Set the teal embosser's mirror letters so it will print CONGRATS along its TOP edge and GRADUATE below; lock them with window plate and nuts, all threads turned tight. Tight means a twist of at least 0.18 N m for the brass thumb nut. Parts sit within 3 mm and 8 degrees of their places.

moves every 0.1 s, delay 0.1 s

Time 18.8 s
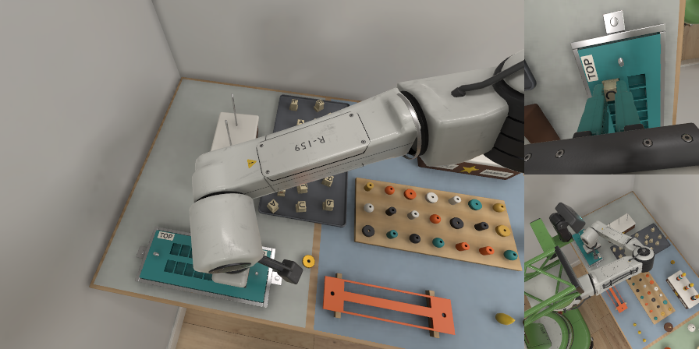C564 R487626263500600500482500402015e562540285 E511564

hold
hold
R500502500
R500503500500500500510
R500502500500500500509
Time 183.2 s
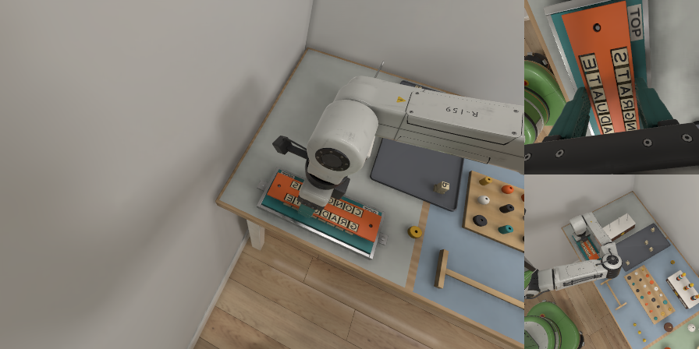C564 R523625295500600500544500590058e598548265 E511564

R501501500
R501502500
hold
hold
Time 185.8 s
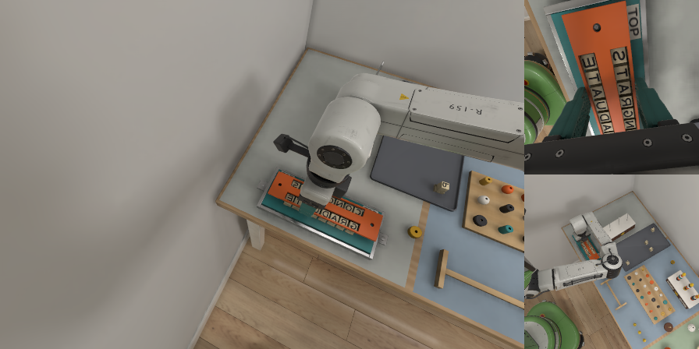C564 R524624295500600500544500590058e599547265 E511564

R499500497
R499500498
hold
R500500501
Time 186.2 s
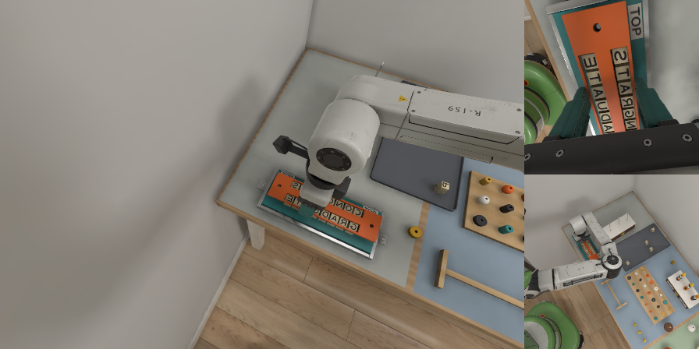C564 R524625295500600500544500590058e598547265 E511564

hold
R501500500
R502501499
hold
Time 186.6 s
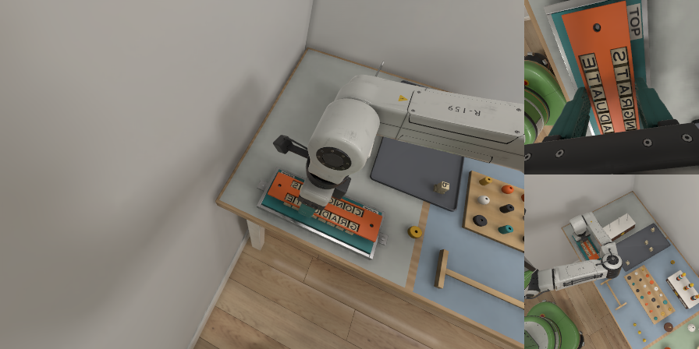C564 R524625295500600500544500590058e599547264 E511564

R500500500
R498500501
R497500501
R498500500e498504500
R500500500
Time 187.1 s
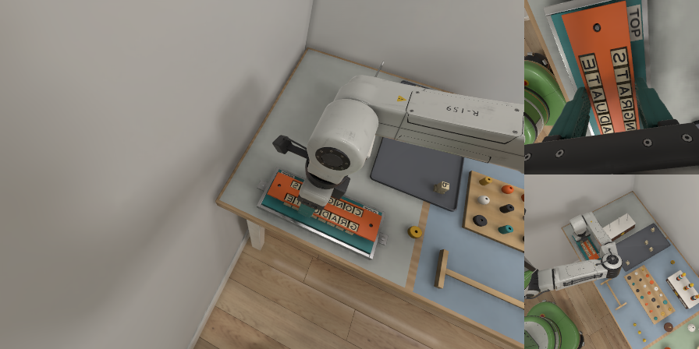C564 R524625295500600500544500590058e598548265 E511564

R501501500
R501502500
hold
hold
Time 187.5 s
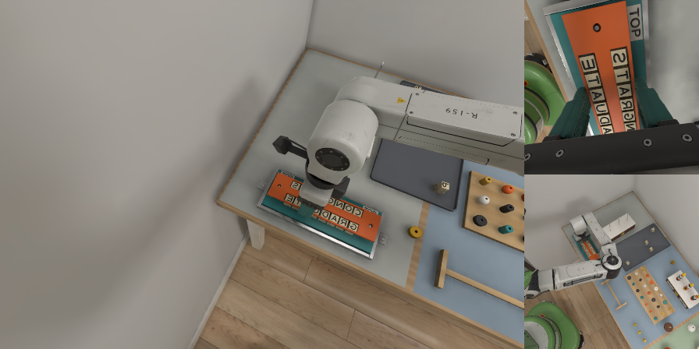C564 R524626295500600500544500590058e598549264 E511564

hold
R500503500
R500506499
R500507499
R501506500500500500512
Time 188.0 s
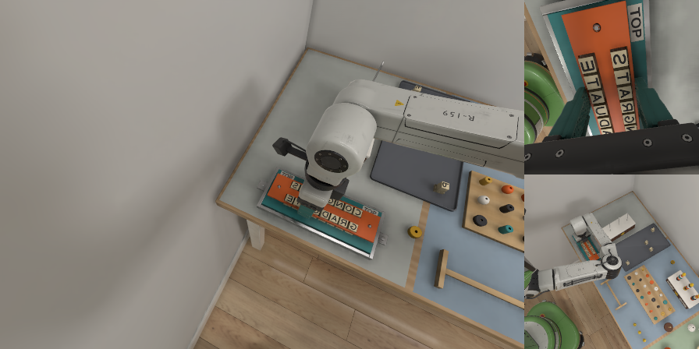C564 R524628295500600500544500590058e598550264 E511564

R500504500
hold
hold
hold
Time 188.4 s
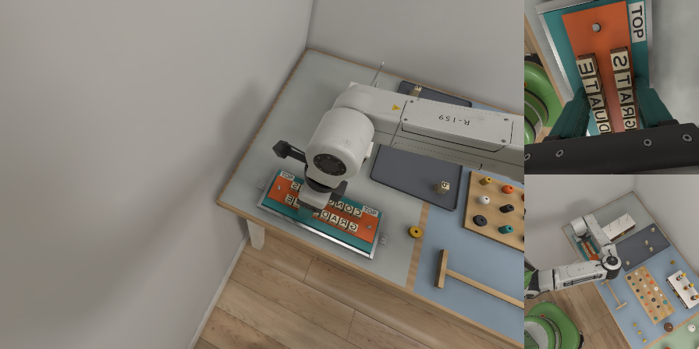C564 R524629295500600500544500590059e598551264 E511564

hold
hold
hold
R501488500
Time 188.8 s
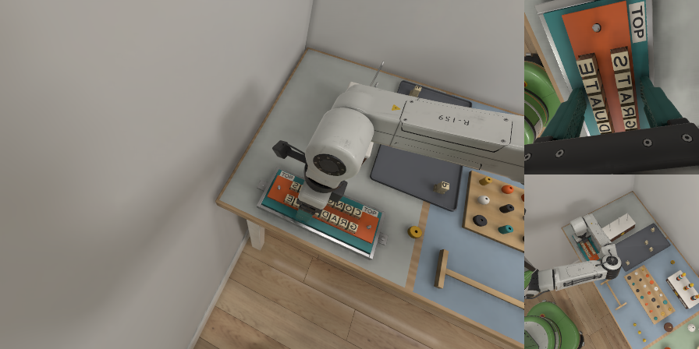C564 R524629295500600500544500590070e598551264 E511564

R503476499500500500468
R511469497
R522469494500501500500
R538475489500502500500
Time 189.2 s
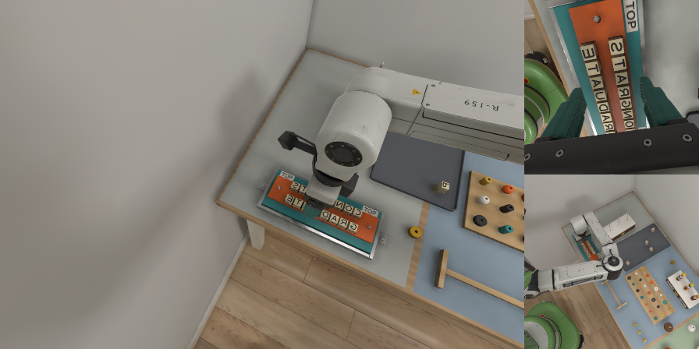C564 R529618294500600500544500590070e603543262 E511564

R551484485500503500500e539486460
R559492483499503500500e540490451
R562497483499503499500e537491447
R562501482500503499500e532491445
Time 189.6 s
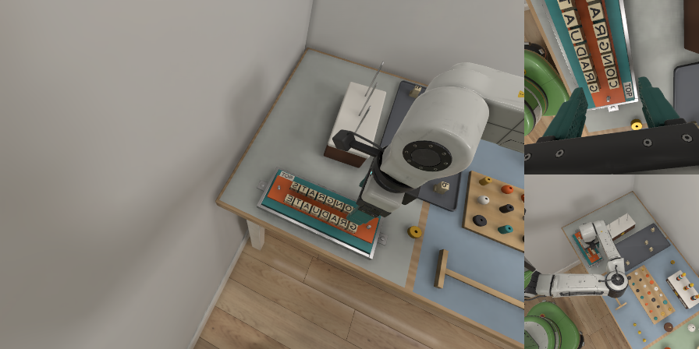C564 R552613287500600500548500588058e620538242 E511564

R561504482500503500500
R556510484500503500500
R548518487
R534526491500501500500
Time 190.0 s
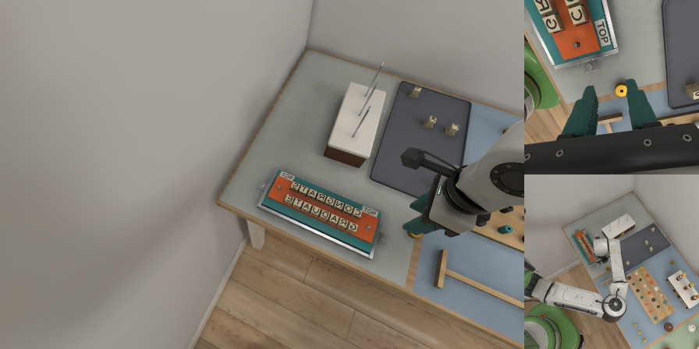C564 R576618280500600500551500586038e629536221 E511564

R521530494500502500500
R510526497
R504518499
R500509500
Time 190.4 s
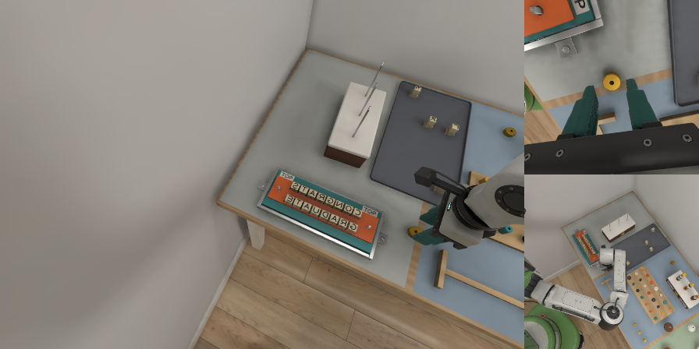C564 R582628279500600500553500585038e629541216 E511564

hold
hold
hold
R500506500499500500496
R499511500
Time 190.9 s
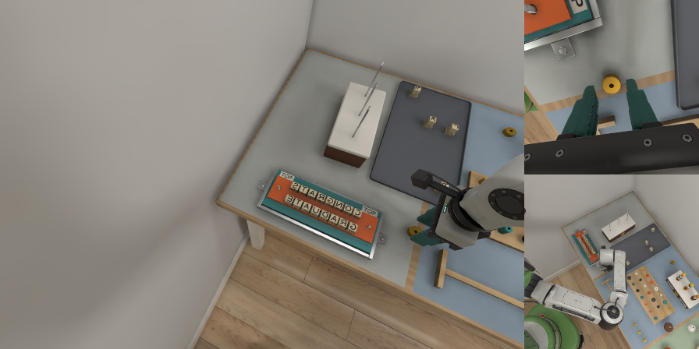C564 R582630279500600500553500585038e629542217 E511564

R499512501
R499509501
R499505500
hold
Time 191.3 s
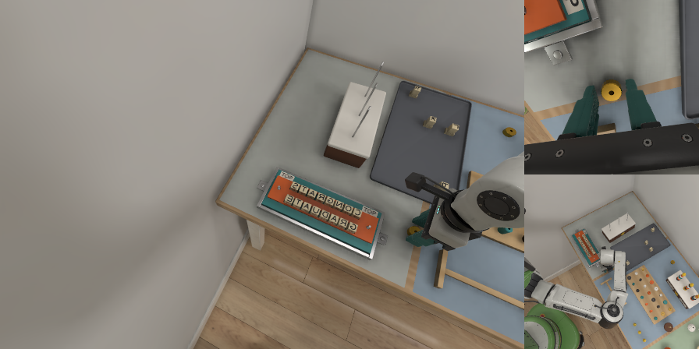C564 R581634279500600499553501585034e628545218 E511564

R500500500
R500500500500500500478
hold
hold
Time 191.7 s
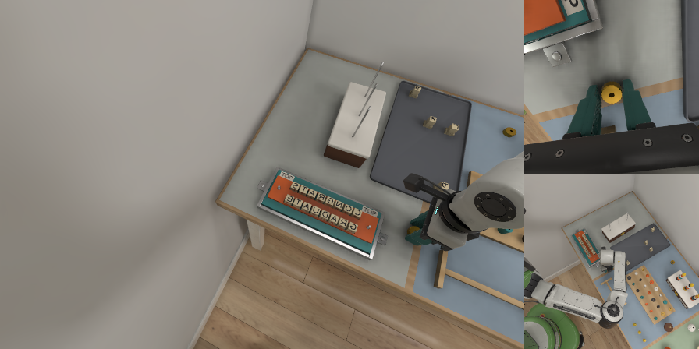C564 R581635279500600499553501585025e628545218 E511564

hold
hold
hold
R500488500
R499475501e503488499
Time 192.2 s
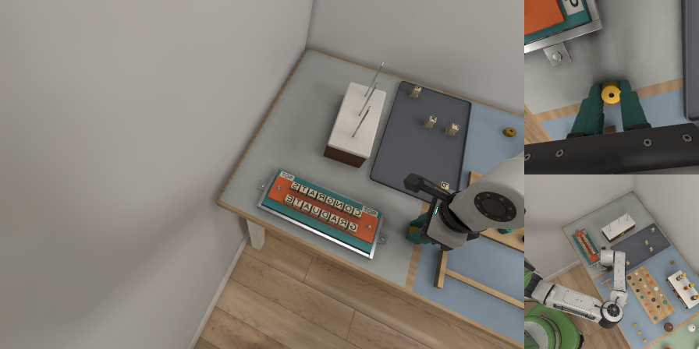C564 R581633279500600499553501585024e628544218 E511564

R491464503e503484503
R481461506
R465467511
R451477516
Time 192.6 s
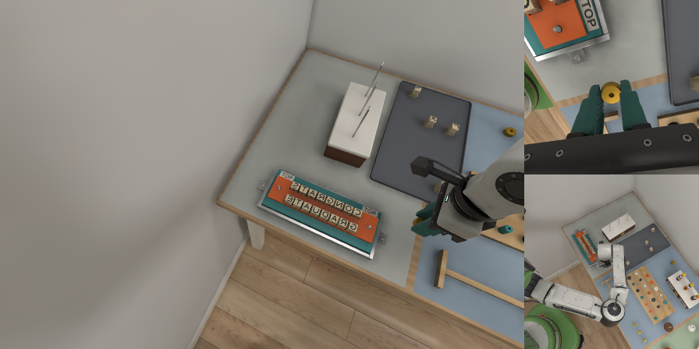C564 R573618282500600500553500585024e628537224 E511564

R442488519
R438495520
R437499520e466513555
R437499520501500500500e461512553
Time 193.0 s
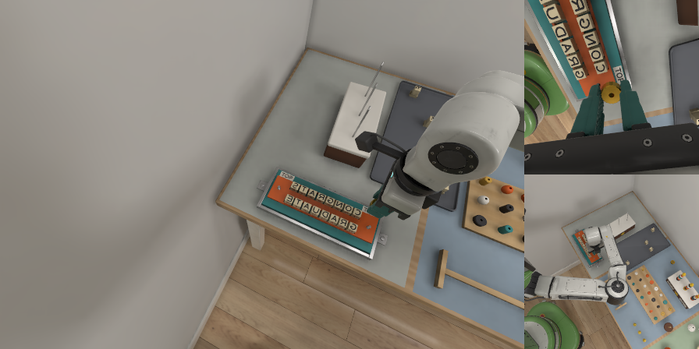C564 R548615290500600499553501585024e616540247 E511564

R437500520e456510551
R437500520e453509547
R440503519e451510541
R445506518e453510534
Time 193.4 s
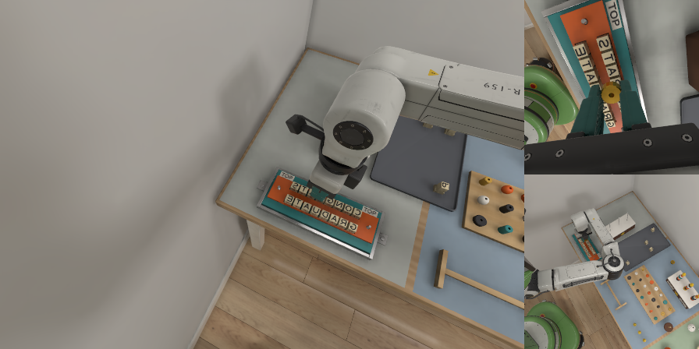C564 R521615298500600499553500585024e596544268 E511564

R457512514
R470517509
R485518505
R495516502
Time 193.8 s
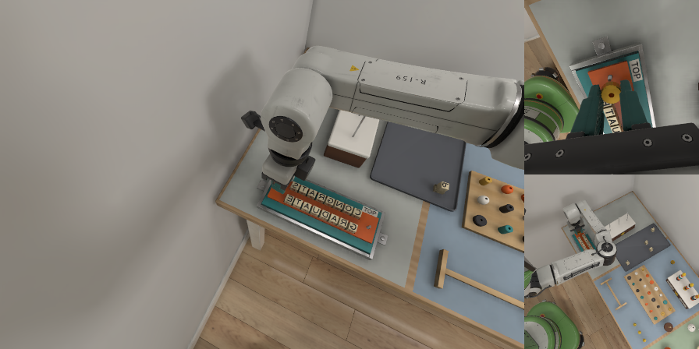C564 R507622303500600500553500585024e583549275 E511564

R500509500
hold
hold
hold
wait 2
